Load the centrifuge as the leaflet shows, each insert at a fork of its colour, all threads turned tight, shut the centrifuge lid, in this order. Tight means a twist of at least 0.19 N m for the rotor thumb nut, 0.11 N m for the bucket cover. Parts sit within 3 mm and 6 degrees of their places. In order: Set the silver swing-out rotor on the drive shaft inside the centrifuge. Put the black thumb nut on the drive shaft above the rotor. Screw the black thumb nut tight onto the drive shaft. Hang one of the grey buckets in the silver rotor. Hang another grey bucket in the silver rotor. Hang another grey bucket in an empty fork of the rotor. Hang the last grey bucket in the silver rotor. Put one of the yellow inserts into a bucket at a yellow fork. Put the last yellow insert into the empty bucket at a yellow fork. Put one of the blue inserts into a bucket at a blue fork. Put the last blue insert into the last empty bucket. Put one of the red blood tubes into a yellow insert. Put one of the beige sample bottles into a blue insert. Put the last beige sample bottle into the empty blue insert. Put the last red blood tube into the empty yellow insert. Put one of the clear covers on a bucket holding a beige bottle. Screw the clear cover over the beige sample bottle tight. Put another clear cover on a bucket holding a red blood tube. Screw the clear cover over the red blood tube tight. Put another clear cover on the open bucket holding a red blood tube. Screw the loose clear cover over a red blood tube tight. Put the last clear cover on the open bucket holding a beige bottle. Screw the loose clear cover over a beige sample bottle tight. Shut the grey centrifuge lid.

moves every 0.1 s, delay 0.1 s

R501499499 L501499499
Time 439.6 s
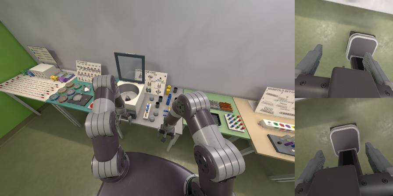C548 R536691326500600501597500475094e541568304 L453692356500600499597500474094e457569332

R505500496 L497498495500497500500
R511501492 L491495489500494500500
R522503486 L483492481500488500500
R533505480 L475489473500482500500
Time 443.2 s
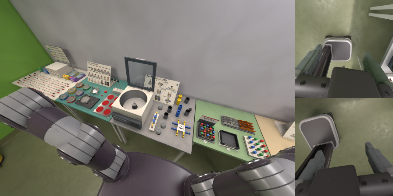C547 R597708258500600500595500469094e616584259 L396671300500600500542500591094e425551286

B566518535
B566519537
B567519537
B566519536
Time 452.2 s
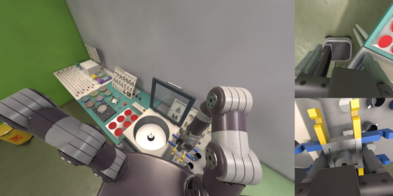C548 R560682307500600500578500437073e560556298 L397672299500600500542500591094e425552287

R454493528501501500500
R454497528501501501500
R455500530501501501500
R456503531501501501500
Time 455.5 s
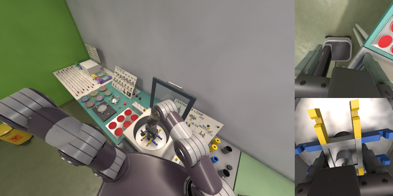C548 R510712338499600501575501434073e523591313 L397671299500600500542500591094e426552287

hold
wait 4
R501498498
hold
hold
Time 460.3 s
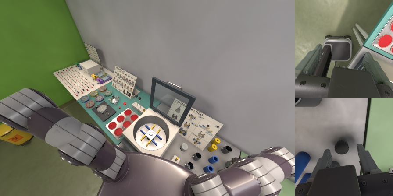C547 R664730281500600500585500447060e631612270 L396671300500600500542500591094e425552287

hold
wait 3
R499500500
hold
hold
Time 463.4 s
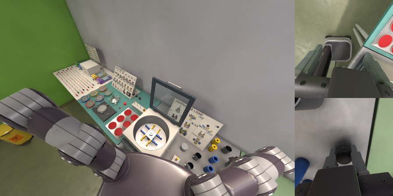C547 R663734283501600500585499448032e630616272 L396671300500600500542500591094e425552287

R473461513500476501500
R466463516500470500500
R460467517500466501500
R456471517500465501500
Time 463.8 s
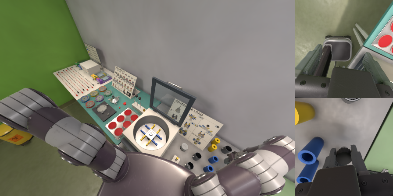C547 R655720288501600500596499473032e626597277 L396671300500600500542500591094e425552287

R453475515500465501500
R451478514500465501500
R449482513500466501500
R448484513500467501500
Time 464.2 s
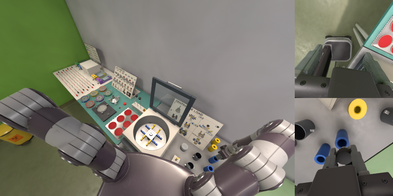C547 R633707295501600500595499531032e616583285 L396671300500600500542500591094e425552287

R448485513500467501500
R449485513500466501500
R449485513500466501500
R449485514500466501500
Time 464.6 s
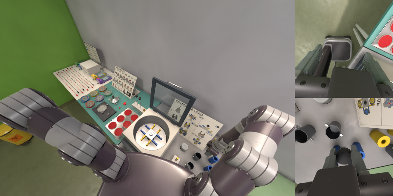C547 R611700301501600500568499573032e603574293 L396671299500600500542500591094e425552287

R449485514500466501500
R450485513500466500500
R450485511500466500500
R449486511500466500500
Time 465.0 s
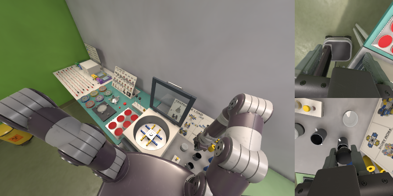C548 R589693308500600500524500597032e584567300 L396671299500600500542500591094e425552287

R449487510500466500500
R449488510500467501500
R449490512500466501500
R449493513499465501500
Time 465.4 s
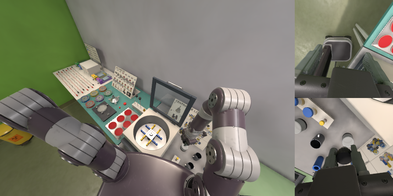C547 R567686315501600500474500596032e564560302 L397671300500600500542500591094e426552287

R449497514499465502500
R448499516500465502500
R449501519500464501500
R450504521500463501500
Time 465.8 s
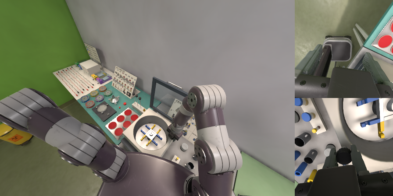C548 R544684321501600500429501570032e547560303 L397671299500600500542500591094e426552287

R451509522500462502500
R452511523500463502500
R455513522500465501500
R461515519501468501500
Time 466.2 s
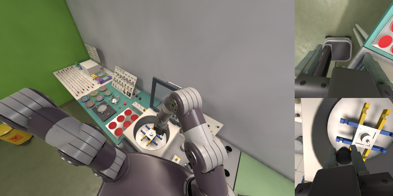C548 R523687331501600499402501522032e533566305 L397671299500600500542500591094e426552287

R472515514501477502500
R484512508501486502500
R493507503
R499502500500498500500
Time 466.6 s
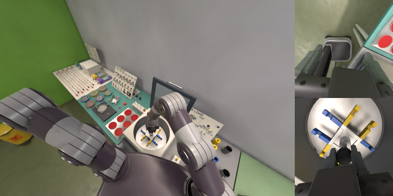C548 R510693337500600500401500486032e525575308 L397671299500600500542500591094e426552287

hold
hold
hold
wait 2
R502499498
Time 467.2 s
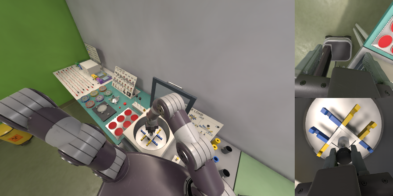C548 R510694337500600500401500484032e525576308 L397671299500600500542500591094e426552287

hold
hold
hold
R500505500
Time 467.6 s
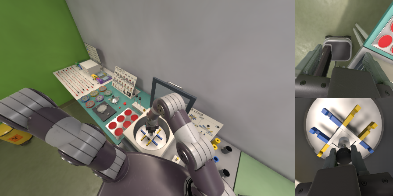C548 R510694337500600500401500484032e525575308 L397671299500600500542500591094e426552287

R501510500501500501500
R501511499
R501509499
R501505500501500500500
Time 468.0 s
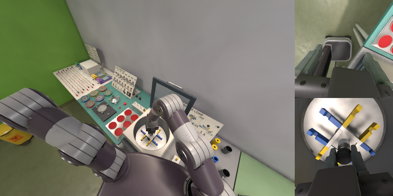C548 R510698337500600500401500484032e524578310 L397671299500600500542500591094e426552287

hold
hold
hold
R501500500500523500500
R501500500500546500500
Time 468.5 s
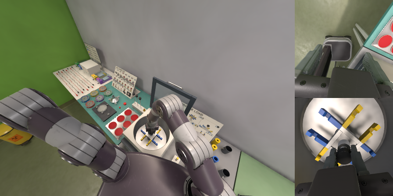C547 R510699337500600501401500484032e524579310 L397671299500600500542500591094e426552287

R501500500500553500500
R501500500500554500500
R501500500500555500500
R502500500500555500500
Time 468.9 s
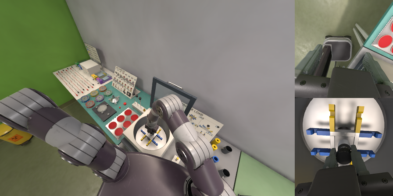C547 R510699337500600501417499556032e524579310 L397671299500600500542500591094e426552287

R502500500500555500500
R502500499500555500500
R502500499500555500500
R502500499500554500500
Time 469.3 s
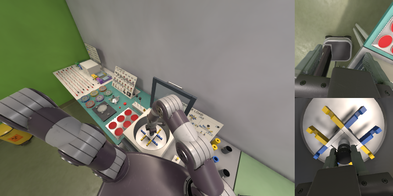C548 R510699337500600501486499599032e524579310 L397671299500600500542500591094e426552287

R502500499500554500500
R501500498500555500500
R501500498500555500500
R501500498500555500500
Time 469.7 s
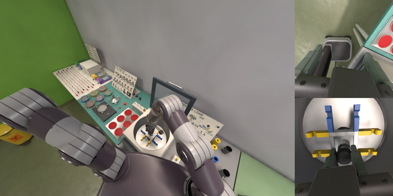C548 R510699337500600501563499578032e524579309 L397671299500600500542500591094e426552287

R501500498500555500500
R501500498500554500500
R500500498500554500500
R500500498500555500500
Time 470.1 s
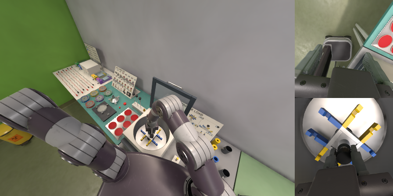C548 R510699337500600501600500506032e524579309 L397671299500600500542500591094e426552287

R500500498500555500500
R500500498500555500500
R500500498500555500500
R499500499500554500500
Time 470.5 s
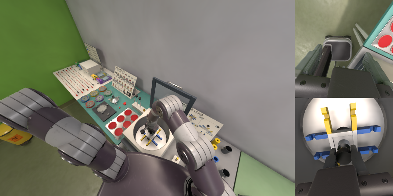C548 R510699337500600501571500430032e524580309 L397671299500600500542500591094e426552287

R499500499500554500500
R499500499501555500500
R499500499501555500500
R499500500500554500500
